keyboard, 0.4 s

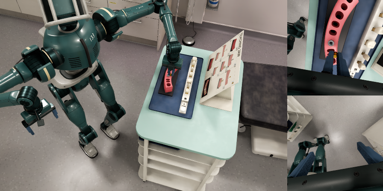R -425 1010 570, 0 100 0, -72 0 -69, 110. L 177 1184 1015, 1 100 0, 96 -1 -27, 10. Base. Camera 2122, 1 81 58, 100 -1 0

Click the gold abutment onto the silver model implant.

L> a8 f11 w16 x10
